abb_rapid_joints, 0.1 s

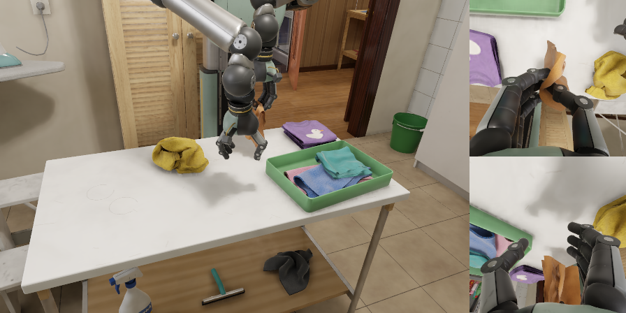R joints 103 28 -126 70 -66 35 -93, 597 -235 904, -19 18 -97, -70 -72 1, 64, tips 0 -42 145, 23 40 146, 0 40 146, -23 40 146. L joints 110 -8 -107 88 -70 20 -82, 456 -121 972, -1 -1 -100, 2 -100 1, 0, tips 0 5 142, 23 -4 144, 0 -12 147, -23 -5 144. Torso joints 734. Base. Camera 1327 -592 1374, -78 36 -51, 40 92 3
T_ROB_R: MoveAbsJ [103.1,28.0,-126.0,70.3,-66.4,35.3,-93.0], vmax, fine, tool0;
T_ROB_R: g_MoveTo 64.3;
T_ROB_R: Set_thumb [0.0,-41.7,144.8];
T_ROB_R: Set_index [23.0,40.2,146.4];
T_ROB_R: Set_middle [0.0,40.3,146.3];
T_ROB_R: Set_ring [-23.0,40.4,146.2];
T_ROB_L: MoveAbsJ [109.6,-8.0,-107.0,87.7,-70.2,20.3,-82.2], vmax, fine, tool0;
T_ROB_L: g_MoveTo 0.0;
T_ROB_L: Set_thumb [0.0,5.4,142.5];
T_ROB_L: Set_index [23.0,-4.2,144.1];
T_ROB_L: Set_middle [0.0,-12.2,146.9];
T_ROB_L: Set_ring [-23.0,-5.3,144.4];
Set_torso [734.3];
Set_base [0.0,0.0,0.0];

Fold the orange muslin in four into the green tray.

T_ROB_R: g_MoveTo 64.7;
T_ROB_R: Set_thumb [0.0,-42.3,144.9];
T_ROB_R: Set_index [23.0,40.6,146.4];
T_ROB_R: Set_middle [0.0,40.7,146.3];
T_ROB_R: Set_ring [-23.0,40.8,146.3];
T_ROB_L: Set_thumb [0.0,-1.5,139.2];
T_ROB_L: Set_index [23.0,-4.1,144.6];
T_ROB_L: Set_middle [0.0,-3.2,143.8];
T_ROB_L: Set_ring [-23.0,-4.8,144.5];
Set_base [0.0,-0.1,0.0];
